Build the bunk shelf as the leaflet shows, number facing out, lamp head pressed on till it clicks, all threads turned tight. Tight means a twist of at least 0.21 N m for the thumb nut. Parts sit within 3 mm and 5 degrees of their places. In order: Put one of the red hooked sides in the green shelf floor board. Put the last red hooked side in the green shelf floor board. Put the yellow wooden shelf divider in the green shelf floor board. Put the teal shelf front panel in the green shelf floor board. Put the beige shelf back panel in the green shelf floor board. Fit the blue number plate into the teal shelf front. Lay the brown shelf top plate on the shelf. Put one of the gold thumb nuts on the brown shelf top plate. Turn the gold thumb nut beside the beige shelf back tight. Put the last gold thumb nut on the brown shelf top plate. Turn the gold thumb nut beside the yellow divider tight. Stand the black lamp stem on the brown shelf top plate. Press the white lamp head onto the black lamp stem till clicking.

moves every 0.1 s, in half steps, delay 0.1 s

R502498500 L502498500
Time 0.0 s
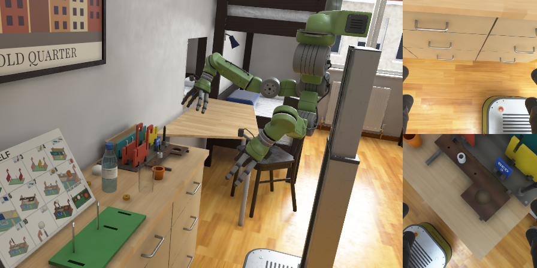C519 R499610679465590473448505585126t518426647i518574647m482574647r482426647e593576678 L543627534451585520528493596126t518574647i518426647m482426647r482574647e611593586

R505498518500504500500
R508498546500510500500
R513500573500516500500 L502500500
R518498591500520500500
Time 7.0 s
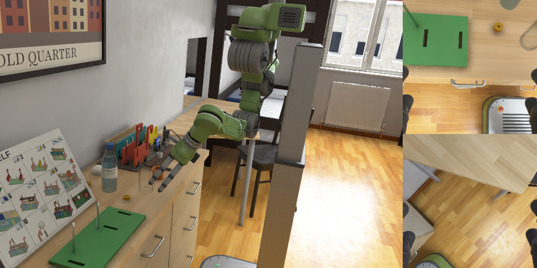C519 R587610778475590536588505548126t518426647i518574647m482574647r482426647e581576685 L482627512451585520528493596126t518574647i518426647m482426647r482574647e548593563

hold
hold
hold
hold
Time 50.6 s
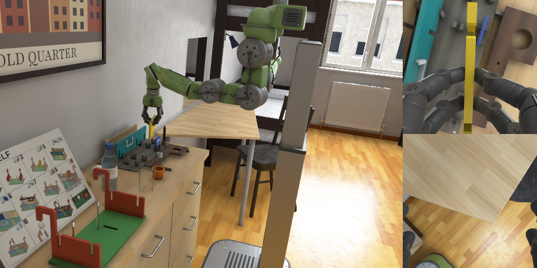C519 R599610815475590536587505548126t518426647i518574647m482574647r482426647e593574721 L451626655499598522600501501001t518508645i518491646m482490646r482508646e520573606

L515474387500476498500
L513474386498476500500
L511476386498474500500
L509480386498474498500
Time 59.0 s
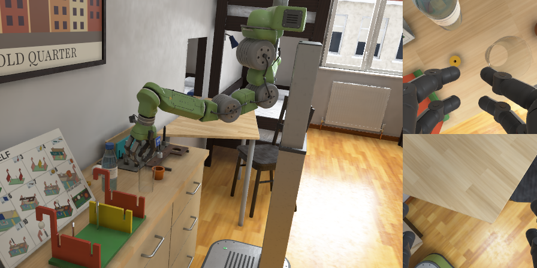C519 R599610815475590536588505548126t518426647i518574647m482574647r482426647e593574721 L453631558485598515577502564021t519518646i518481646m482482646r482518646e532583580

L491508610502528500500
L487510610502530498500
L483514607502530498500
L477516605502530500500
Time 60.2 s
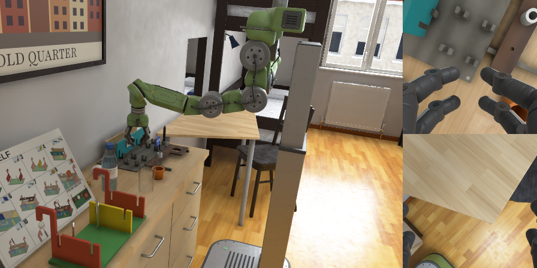C519 R599610815475590536587505548126t518426647i518574647m482574647r482426647e593574721 L440640618497598520599500513021t519518646i518481646m482482646r482518646e518584594

hold
L500500496
hold
R500500498
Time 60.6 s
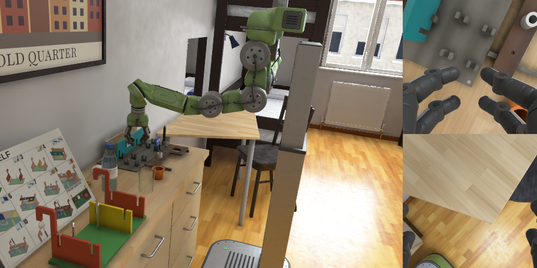C519 R599610815475590536587505548126t518426647i518574647m482574647r482426647e593574721 L440640619497598521599501512021t519518646i518481646m482482646r482518646e518584594

R500510498e500512502 L500508498
R502522498e500526500 L502524498e500522500
R502532498e500536502 L504534498e500532500
R502526498e500530500 L502528498e498530500
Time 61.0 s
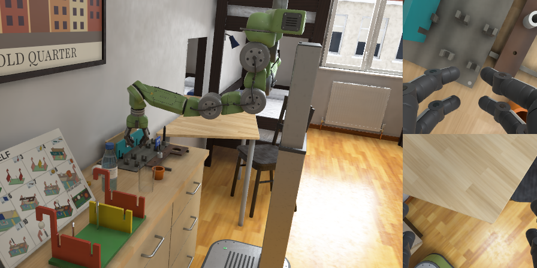C519 R599614815475590536587505548126t518426647i518574647m482574647r482426647e593578721 L440644619497598521599501512021t519518646i518481646m482482646r482518646e518588594

R502514496e500516500 L500514498e498518500
Re500504500 L500502498e498504500
Le498498500
hold
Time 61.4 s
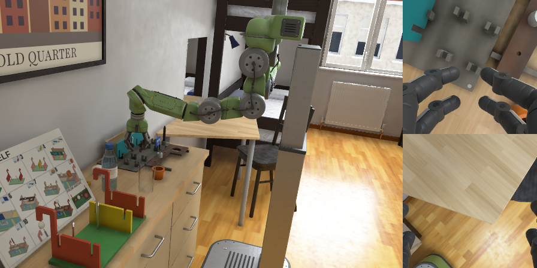C519 R599616815475590536587505548126t518426647i518574647m482574647r482426647e593580721 L440647619497598521599501512021t519518646i518481646m482482646r482518646e518590594

hold
L495486518500506500500
L488472541500512500500
L483460567500516500500
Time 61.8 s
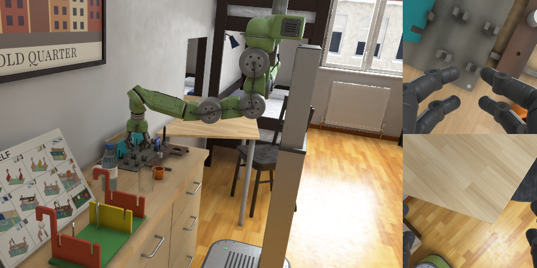C519 R599616815475590536587505548126t518426647i518574647m482574647r482426647e593580721 L439646620497598521599501511021t519518646i518481646m482482646r482518646e517590595

L478456585500518498500
L476460595500520498500
L475470599500522500500
L473486601502522502500
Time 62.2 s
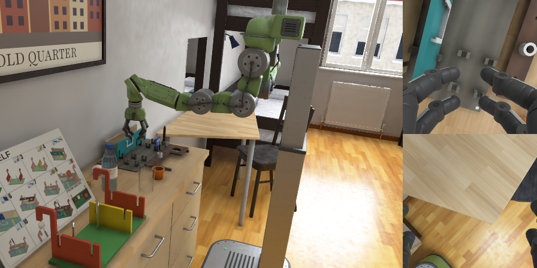C519 R599617815475590536587505548126t518426647i518574647m482574647r482426647e593580721 L435637638501598520600499497021t519518646i518481646m482482646r482518646e508582603

L473498601502522500500
L475514599502522500500
L476526591502520502500
L481528569502516502500
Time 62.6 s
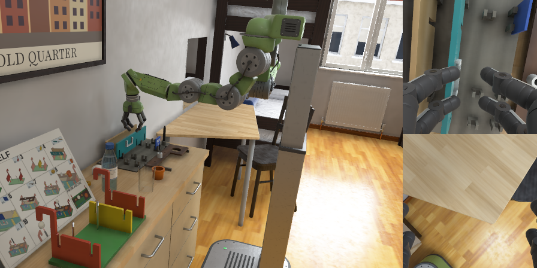C519 R599616815475590536587505548126t518426647i518574647m482574647r482426647e593580721 L429637660505598520598499481021t519518646i518481646m482482646r482518646e496574615

L486520547502510502500
L493510522502506502500
R502498496 L500504504
L502500496
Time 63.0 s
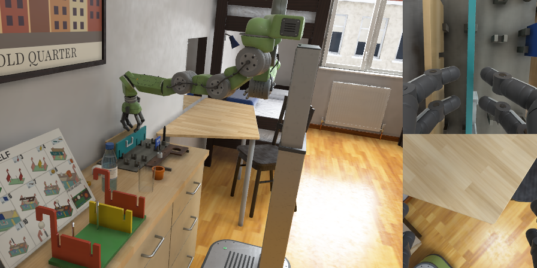C519 R599617815475590536587505548126t518426647i518574647m482574647r482426647e593580721 L426642672507598520596499472021t519518646i518481646m482482646r482518646e489569623

hold
hold
hold
L502500496
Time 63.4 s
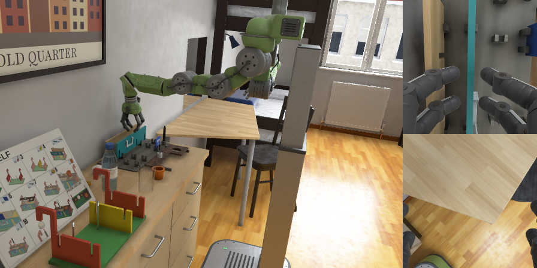C519 R599617815475590536587505548126t518426647i518574647m482574647r482426647e593580721 L426642671506598520596500472021t519518646i518481646m482482646r482518646e489570623

hold
L502498494
hold
hold
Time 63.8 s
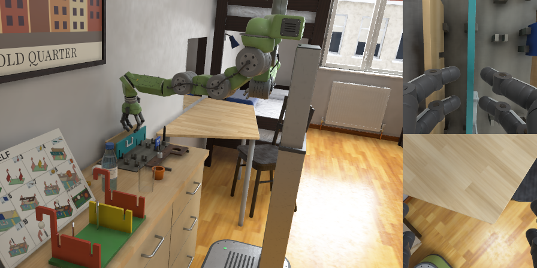C519 R599617815475590536587505548126t518426647i518574647m482574647r482426647e593580721 L426642671506598520596500472021t519518646i518481646m482482646r482518646e490570623

hold
L502516498
L504534500
L504540500
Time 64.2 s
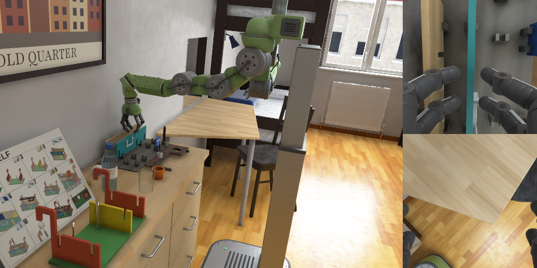C519 R599617815475590536587505548126t518426647i518574647m482574647r482426647e593581721 L426646671506598520596500472021t519518646i518481646m482482646r482518646e489571623

L502536498
L502520498500498502500
hold
hold
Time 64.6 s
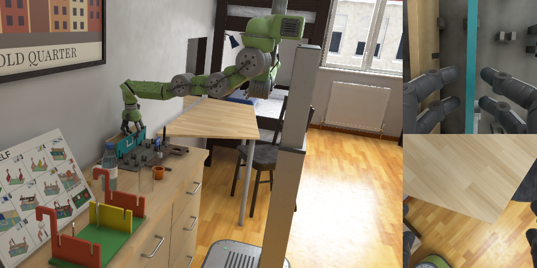C519 R599617815475590536587505548126t518426647i518574647m482574647r482426647e593580721 L426651671506598520596500473021t519518646i518481646m482482646r482518646e489572623

hold
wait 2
Lt500495500i500505500m500504500r500496500
hold
Lt500495500i500505500r500496500
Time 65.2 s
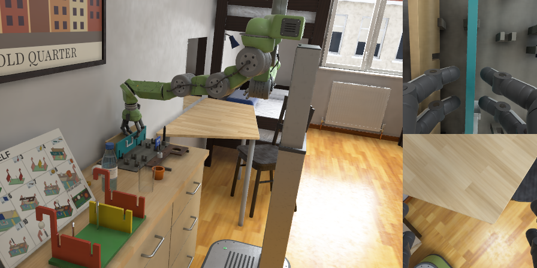C519 R599617815475590536587505548126t518426647i518574647m482574647r482426647e593580721 L426651672505598520596500473016t519516646i518483647m482483646r482517646e489572623

Lt500495500i500505500m500504500r500495500
Lt500495500i500505500
Lt500495500i500505500m500504500r500495500
Lt500501500i500501500m500504501r500495500
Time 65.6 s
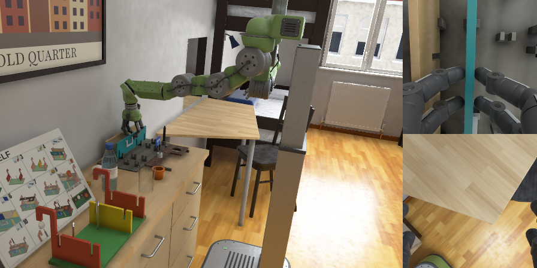C519 R599617815475590536587505548126t518426647i518574647m482574647r482426647e593580721 L426651672505598520596500473006t519511647i518488647m482487646r482512646e489572623

Li500500499m500499500r500495500
Lt500483492i500524488m500521490r500479489
Lt500468480i500543470m500540471r500460470
Lt500461470i500552452m500550454r500450452
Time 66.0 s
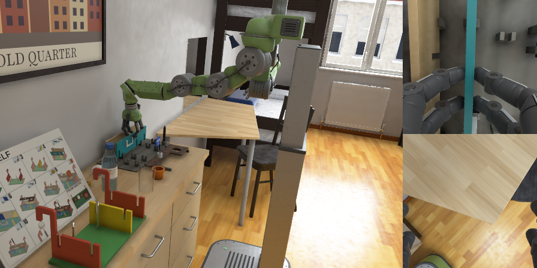C519 R599617815475590536587505548126t518426647i518574647m482574647r482426647e593581721 L426651671506598520596500473003t519509646i518490646m482489646r482509646e489572623

Lr500451454
Lm500549456r500452455
Lt500463472
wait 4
L502496496
hold
hold
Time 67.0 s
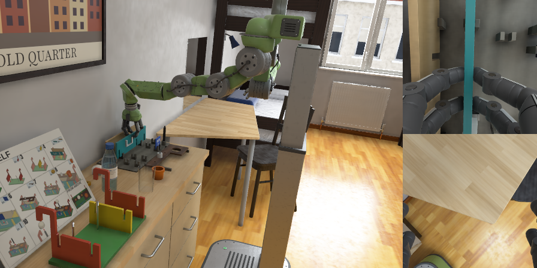C519 R599617815475590536587505548126t518426647i518574647m482574647r482426647e593580721 L426651671505598520596500473001t519507645i518490646m482490645r482508645e489572623

hold
L502482498
L502466498
L502452498
L504450496e504490498
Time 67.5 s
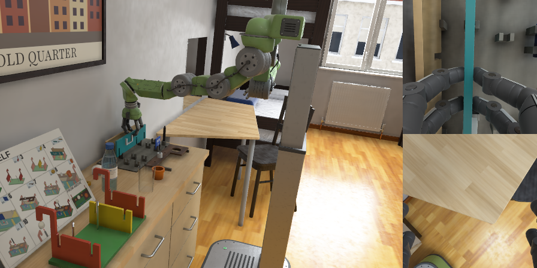C519 R599617815475590536587505548126t518426647i518574647m482574647r482426647e593580721 L426647672505598520596500473001t519507645i518490646m482490645r482508645e490572623

L502454496i500552452r500453456e502490500
L502468496e498492500
L502482498
hold
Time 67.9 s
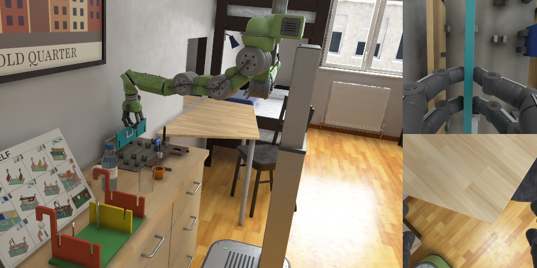C519 R599617815475590536587505548126t518426647i518574647m482574647r482426647e593580721 L426639671505598520596500473001t519507645i518490646m482490645r482508645e491570622

hold
hold
B500501500
B500509500
B500523500
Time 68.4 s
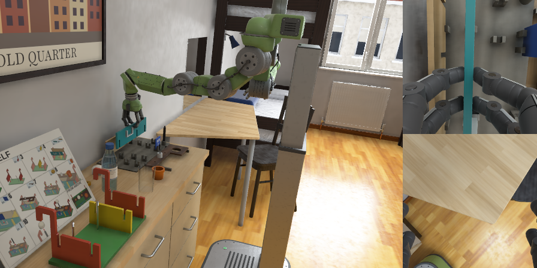C519 R599617815475590536587505548126t518426647i518574647m482574647r482426647e593580720 L426638671505598520596500473001t519507645i518490646m482490645r482508645e490570621

B499534500
B499533500
Li500552451r500453457 B500520500
L504496500
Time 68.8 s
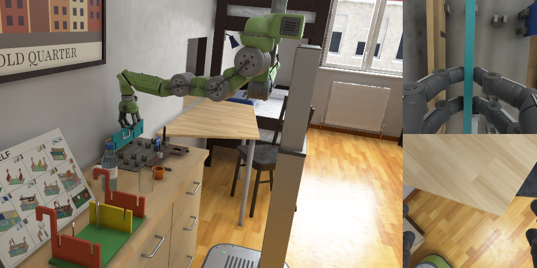C519 R596616803475590536587505548126t518426647i518574647m482574647r482426647e590580709 L423638660506598520596500473001t519507645i518490646m482490645r482508645e488570611

hold
hold
hold
hold
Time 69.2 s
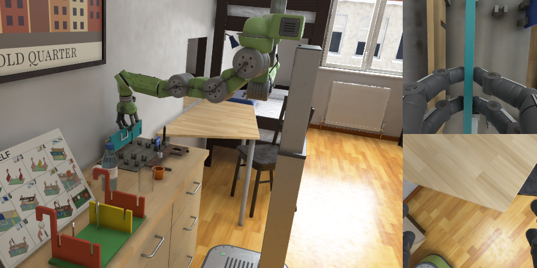C519 R596618804475590536587505548126t518426647i518574647m482574647r482426647e590580709 L423638661505598519596500473001t519507645i518490646m482490645r482508645e487570610

hold
hold
hold
hold
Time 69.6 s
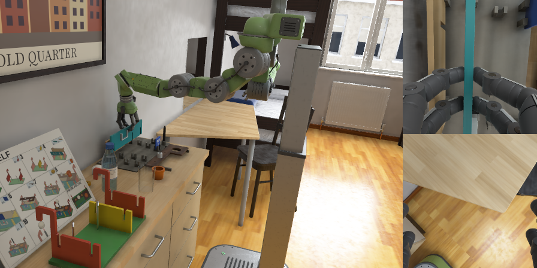C519 R595616802475590537588505548126t518426647i518574647m482574647r482426647e590580708 L422638658506598520596500473001t519507645i518490646m482490645r482508645e487570610

R504504506 L504492504
L504472500
L502444492
L505418478502500502500
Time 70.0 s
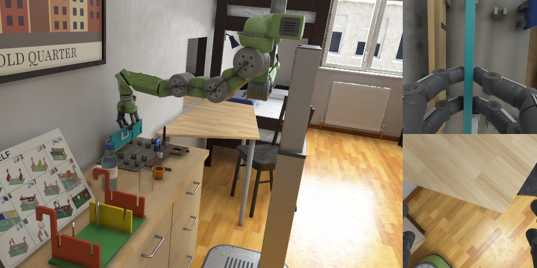C519 R595617803475590536588505548126t518426647i518574647m482574647r482426647e590580708 L423635659505598520596500473001t519507645i518490646m482490645r482508645e488568609

L508406464506500506500
L513408445507500512500
L517418427507500516500i500552450r500453458
L520434411507500516500
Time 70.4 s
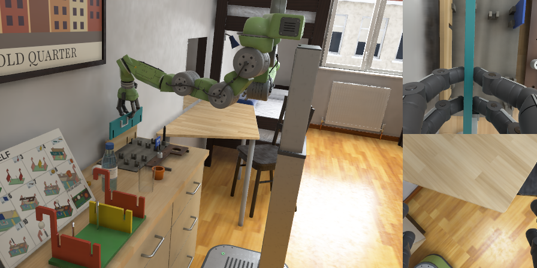C519 R595616802475590536587505548126t518426647i518574647m482574647r482426647e590580708 L423618652500597523596507473001t519507645i518490646m482490645r482508645e493567604

L521448401507500516500e551526442
L521460393505500516500e549528442
L521468389501502516500
L519474389499500514500
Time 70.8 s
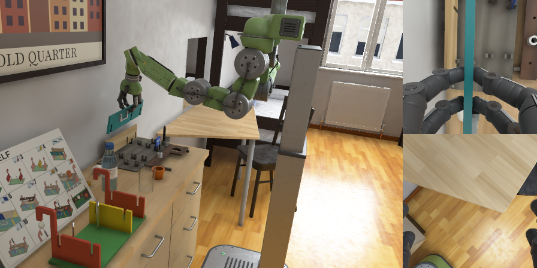C519 R595616802475590536587505548126t518426647i518574647m482574647r482426647e590581708 L428605630485595529594523474001t519507645i518490646m482490645r482508645e507574589

L521478389499500514500
L521484389497500514500
L521488387495500512500
L521492387494498510500
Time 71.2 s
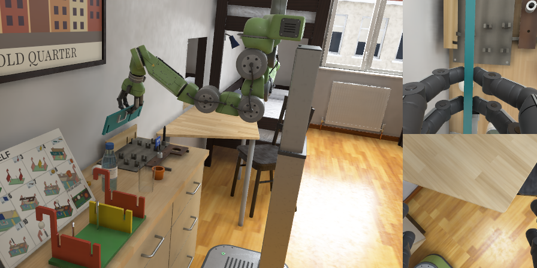C519 R595616802475590536587505548126t518426647i518574647m482574647r482426647e590580708 L431601607475593528591533474001t519507645i518490646m482490645r482508645e517577579

L521496387492498510500
L521500387492498508500
L521502387490498504500
L519504389488498501500
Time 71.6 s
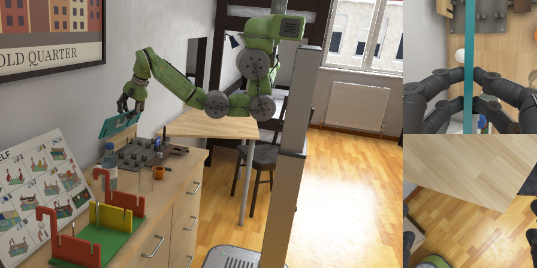C519 R595616802475590536587505548126t518426647i518574647m482574647r482426647e590580708 L436600583468592523589537473001t519507645i518490646m482490645r482508645e523579573

L519506389488498499500
L521510389490498498500
L519512389490498496500
L519516389490498492500
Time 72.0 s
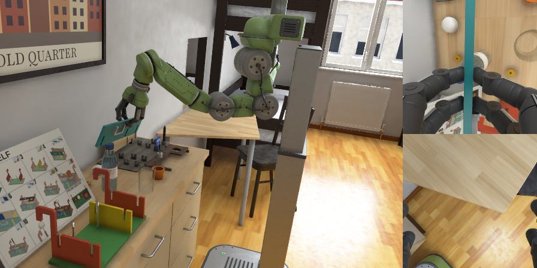C519 R595616802475590536587505548126t518426647i518574647m482574647r482426647e590580708 L439602563468593517589535472001t519507645i518490646m482490645r482508645e524579569

L519520391490498490500i500552449r500453459
L519522391493498488500
L517524393495498488500
L517528393497498486500
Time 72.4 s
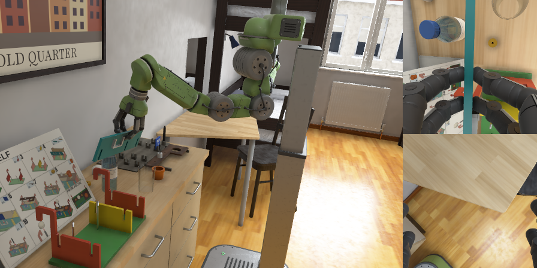C519 R595616802475590536587505548126t518426647i518574647m482574647r482426647e590580708 L443606539475596511592527471001t519507645i518490646m482490645r482508645e522578562

L517532393499500484500
L517536395501500484500
L517540397503498484500
L517542397505498484500
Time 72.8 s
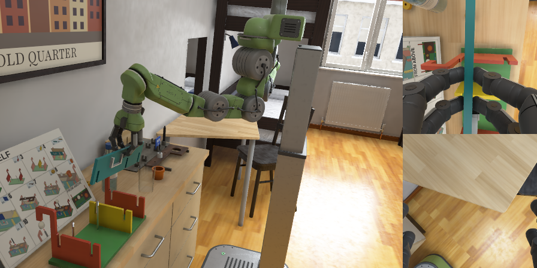C519 R595616802475590536587505548126t518426647i518574647m482574647r482426647e590580709 L446613517486598511594516471001t519507645i518490646m482490645r482508645e515575551

L517544397507500484500
L515544401507500484500
L514542409509500486500
L511534430506500490500
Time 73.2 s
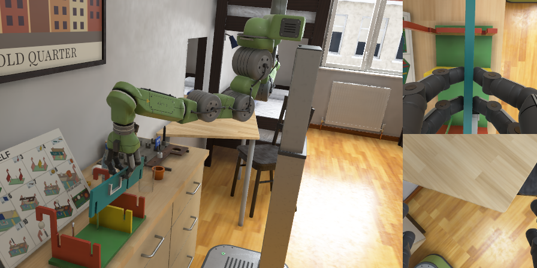C519 R595616802475590536587505548126t518426647i518574647m482574647r482426647e590580709 L450623495499599517596506472001t519507645i518490646m482490645r482508645e507572536

L508526456502500494500
L505514480
Le496514496
Le498514500
